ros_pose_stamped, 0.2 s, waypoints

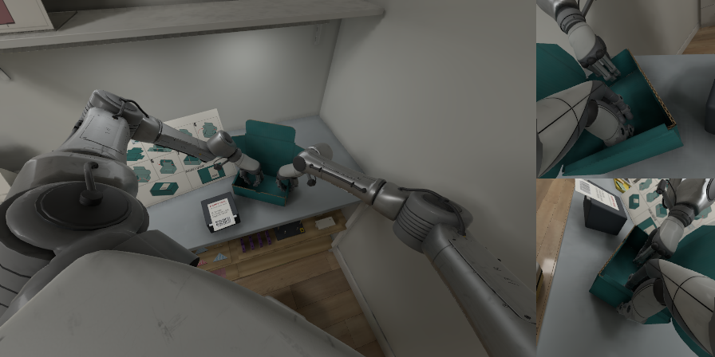R 579 190 37, 4 -10 -99, -19 98 -11, 4, tips 17 38 134, 24 59 133, 7 59 132, -11 47 59. L 549 349 17, 0 -2 -100, -33 94 -2, 8, tips 17 -40 132, 25 -63 134, 6 -65 134, -11 -44 67. Base. Head 28 52. Camera 117 37 718, 55 29 -79, 47 -88 0
right_pose: {position: {x: 0.5787, y: 0.1903, z: 0.0373}, orientation: {x: -0.095, y: 0.994, z: -0.054, w: 0.017}}
right_gripper: {position: 0.0040}
right_thumb: {thumb_x: 0.0166, thumb_y: 0.0385, thumb_z: 0.1338}
right_index: {index_x: 0.0244, index_y: 0.0585, index_z: 0.1332}
right_middle: {middle_x: 0.0065, middle_y: 0.0589, middle_z: 0.1318}
right_ring: {ring_x: -0.0113, ring_y: 0.0469, ring_z: 0.0586}
left_pose: {position: {x: 0.5494, y: 0.3493, z: 0.0174}, orientation: {x: 0.166, y: -0.986, z: 0.009, w: 0.003}}
left_gripper: {position: 0.0081}
left_thumb: {thumb_x: 0.0169, thumb_y: -0.0398, thumb_z: 0.1324}
left_index: {index_x: 0.0252, index_y: -0.0635, index_z: 0.1344}
left_middle: {middle_x: 0.0065, middle_y: -0.0645, middle_z: 0.1343}
left_ring: {ring_x: -0.0110, ring_y: -0.0438, ring_z: 0.0675}
base: {forward: 0.0000, left: 0.0000, turn_left: 0.000}
head: {pan: 0.493, tilt: 0.903}

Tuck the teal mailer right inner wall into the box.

right_pose: {position: {x: 0.5786, y: 0.1874, z: 0.0209}, orientation: {x: -0.091, y: 0.994, z: -0.055, w: 0.005}}
right_gripper: {position: 0.0000}
right_thumb: {thumb_x: 0.0181, thumb_y: 0.0575, thumb_z: 0.1268}
right_index: {index_x: 0.0239, index_y: 0.0550, index_z: 0.1321}
right_middle: {middle_x: 0.0066, middle_y: 0.0563, middle_z: 0.1313}
right_ring: {ring_x: -0.0115, ring_y: 0.0467, ring_z: 0.0602}
left_pose: {position: {x: 0.5472, y: 0.3508, z: 0.0048}, orientation: {x: 0.167, y: -0.986, z: 0.006, w: 0.004}}
left_gripper: {position: 0.0125}
left_thumb: {thumb_x: 0.0160, thumb_y: -0.0373, thumb_z: 0.1333}
left_index: {index_x: 0.0254, index_y: -0.0651, index_z: 0.1352}
left_middle: {middle_x: 0.0065, middle_y: -0.0660, middle_z: 0.1352}
left_ring: {ring_x: -0.0110, ring_y: -0.0438, ring_z: 0.0676}
head: {pan: 0.491, tilt: 0.903}
